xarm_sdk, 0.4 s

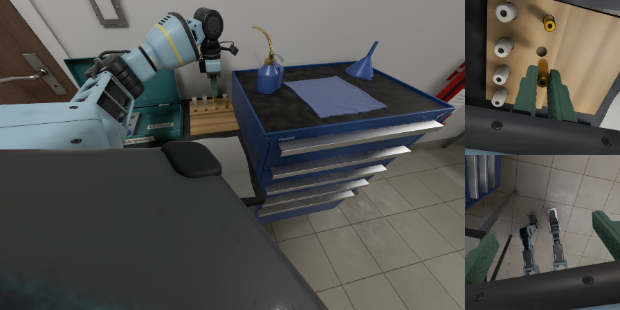R 500 -118 346, 1 0 -100, 0 -100 0, 110. L 468 595 98, 1 1 -100, -42 -91 -1, 13. Base. Head 54 49. Camera 177 64 396, 38 54 -75, 81 -58 0
right.set_servo_cartesian([499.6, -117.5, 345.5, -179.8, -0.7, 0.0])
right.set_gripper_position(850)
left.set_servo_cartesian([467.8, 594.9, 97.6, -179.5, -0.2, -25.1])
left.set_gripper_position(100)
base.move(0.0, 0.0, 0.0)
head.move(54.5, 48.8)

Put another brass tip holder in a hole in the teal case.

right.set_servo_cartesian([499.1, -117.8, 345.5, -179.8, -0.7, 0.0])
left.set_servo_cartesian([407.2, 583.9, 126.7, -179.5, -0.2, -24.6])
left.set_gripper_position(72)
base.move(0.1, -0.2, 0.0)
